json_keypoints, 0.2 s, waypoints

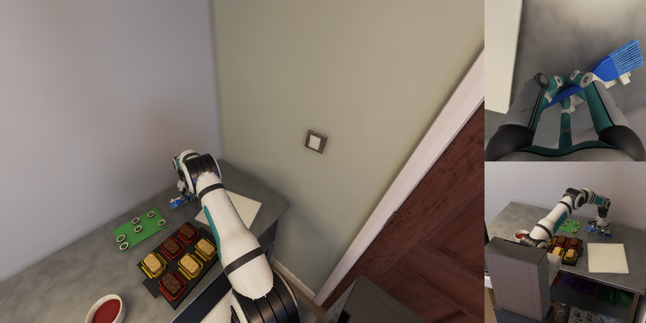R 722 -192 28, 0 0 -100, 98 -18 0, 33, tips 0 -15 147, 17 -7 149, 17 24 147, -16 24 147, -16 -7 149. Base. Camera 4 124 866, 55 -56 -62, -71 -70 0
{"arm": {"points": [722.6, -191.5, 148.2, 696.3, -187.0, 28.3, 748.1, -196.3, 28.1], "thumb": [0.0, -14.8, 147.0], "index": [16.8, -7.3, 148.7], "middle": [16.8, 24.0, 147.0], "ring": [-16.2, 23.9, 147.3], "little": [-16.4, -7.3, 148.9]}, "base": [0.0, 0.0, 0.000]}

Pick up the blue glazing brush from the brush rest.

{"arm": {"points": [722.9, -191.6, 148.1, 698.7, -187.5, 28.2, 746.4, -196.0, 28.1], "thumb": [0.0, -11.1, 145.9], "index": [9.9, -2.8, 145.6], "middle": [15.4, 21.7, 145.6], "ring": [-14.8, 20.6, 145.7], "little": [-9.2, -2.9, 145.8]}, "base": [0.0, 0.1, 0.000]}
